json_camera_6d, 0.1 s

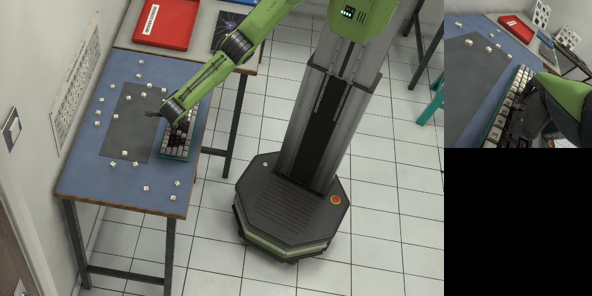R -164 -74 1921, -8 63 77, 18 -75 63, 10, tips 18 29 107, 18 65 108, 7 44 74, -10 40 66. Base. Camera 1517, 10 -61 -79
{"arm": {"position": [-0.164, -0.074, 1.921], "rotation": [-0.980, -0.188, 0.057, 0.181, -0.753, 0.633], "gripper": 0.010, "thumb": [0.018, 0.029, 0.107], "index": [0.018, 0.065, 0.108], "middle": [0.007, 0.044, 0.074], "ring": [-0.010, 0.040, 0.066]}, "base": [0.000, 0.000, 0.000]}

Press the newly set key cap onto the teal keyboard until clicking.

{"arm": {"position": [-0.164, -0.070, 1.923], "rotation": [-0.979, -0.191, 0.067, 0.189, -0.747, 0.638], "gripper": 0.010, "thumb": [0.018, 0.030, 0.107], "index": [0.018, 0.065, 0.108], "middle": [0.007, 0.044, 0.074], "ring": [-0.010, 0.040, 0.066]}, "base": [0.000, 0.000, -0.001]}
